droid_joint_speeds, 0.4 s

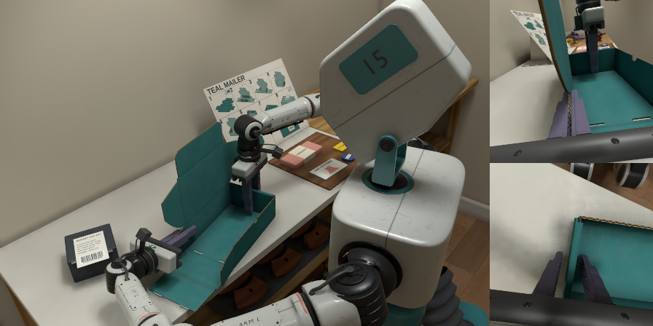R joints 103 32 -97 95 -79 90 -117, 470 -131 828, 0 0 -100, 0 100 0, 34. L joints 73 44 -84 70 -19 62 -94, 550 73 851, 0 -98 -22, -100 0 0, 2. Torso joints 203. Base. Camera -58 747 1606, 45 -72 -52, -86 -50 -5

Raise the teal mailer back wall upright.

[-0.01, -0.01, -0.01, 0.00, -0.01, -0.01, 0.00, 1.00, 0.00, -0.01, 0.00, -0.02, 0.00, 0.01, -0.01, 0.67, 0.000, 0.000, 0.000, 0.000]
